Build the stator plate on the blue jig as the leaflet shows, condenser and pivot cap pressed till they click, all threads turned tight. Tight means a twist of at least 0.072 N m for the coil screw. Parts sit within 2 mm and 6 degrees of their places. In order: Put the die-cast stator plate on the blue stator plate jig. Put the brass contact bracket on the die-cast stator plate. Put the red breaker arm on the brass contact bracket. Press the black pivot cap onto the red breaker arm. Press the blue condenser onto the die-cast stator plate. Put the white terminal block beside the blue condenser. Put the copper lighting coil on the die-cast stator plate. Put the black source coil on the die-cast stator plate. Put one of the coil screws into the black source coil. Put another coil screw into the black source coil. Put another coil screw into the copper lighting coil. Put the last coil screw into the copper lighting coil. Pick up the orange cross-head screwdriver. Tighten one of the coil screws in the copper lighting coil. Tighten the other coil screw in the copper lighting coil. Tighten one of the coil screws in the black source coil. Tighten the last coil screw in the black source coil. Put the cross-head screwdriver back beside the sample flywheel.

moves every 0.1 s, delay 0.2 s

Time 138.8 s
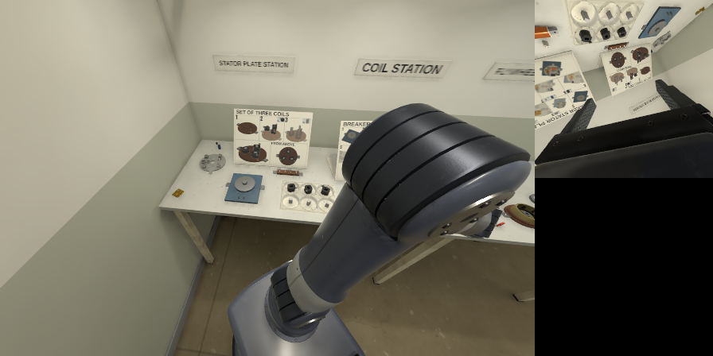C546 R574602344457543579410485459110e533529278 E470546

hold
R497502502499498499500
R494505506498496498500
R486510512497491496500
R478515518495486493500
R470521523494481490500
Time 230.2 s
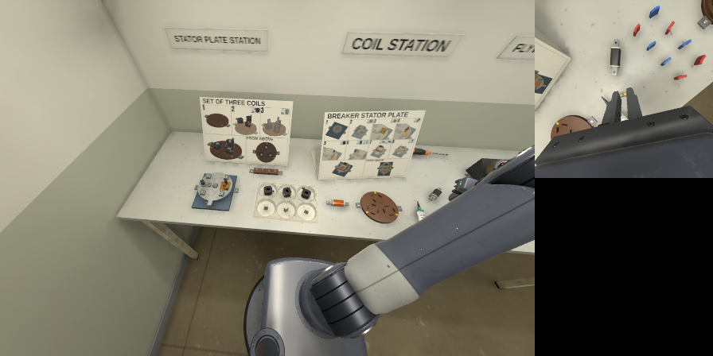C553 R670644336521593529587496450013e593548284 E506553

R436491507495484497500
R435491508495484496500
R435490508495483496500
R436491508495484497500
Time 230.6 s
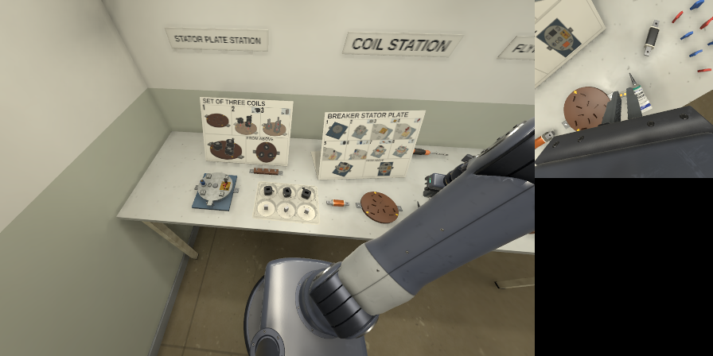C553 R639640339521594526596486475013e576537282 E506553

R437492508496484498500
R437492508496484498500
R437494508496484499500
R437496508497484500500
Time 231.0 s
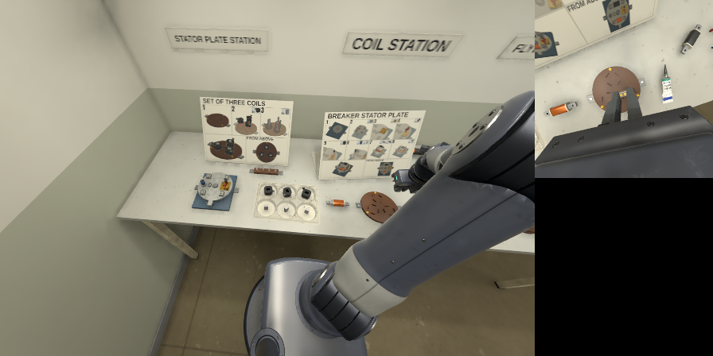C553 R615637342519595525598481497013e560530278 E506553

R437498508498484501500
R436499508499483501500
R437499509499484502500
R437499509499484502500
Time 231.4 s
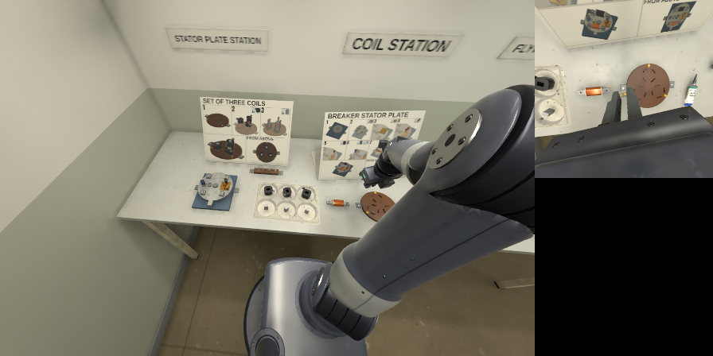C553 R588636346514596526596480521013e549528273 E506553

R436500509499483502500
R436500509500483502500
R436500509500484502500
R436499509500484502500
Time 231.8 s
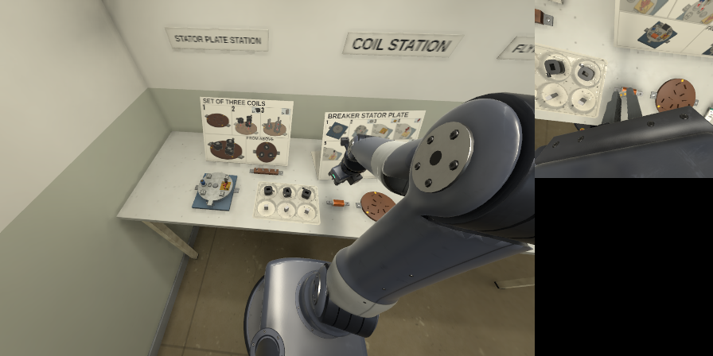C553 R561636349506596527588482544013e544527270 E506553

R436499509501484502500
R436500510501484503500
R436500510501484503500
R435501509501483502500
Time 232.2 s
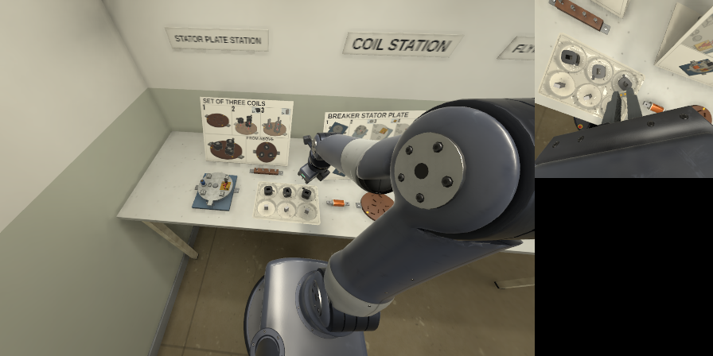C553 R533636353498596528575483563013e540527271 E506553

R437502508500484502500
R435504509498484503500
R436506509497485504500
R437507508496485504500
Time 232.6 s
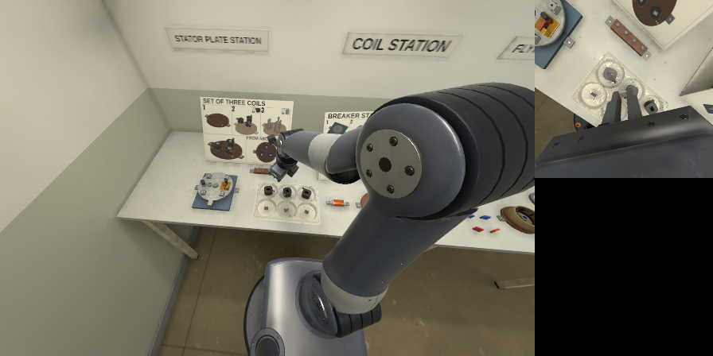C553 R502638357488596525556485582013e533529279 E506553

R437507507496485505500
R436508507496485505500
R437508507497485506500
R436508508497485506500
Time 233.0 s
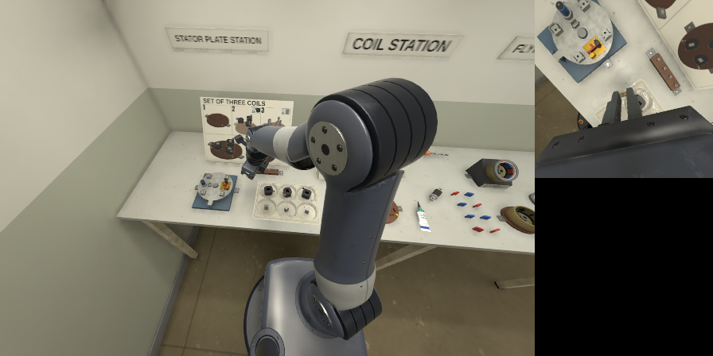C553 R478641359479596517539492592013e523534290 E506553

R436508508497485506500
R438509507497486506500
R446510506498488506500
R458512505499490505500
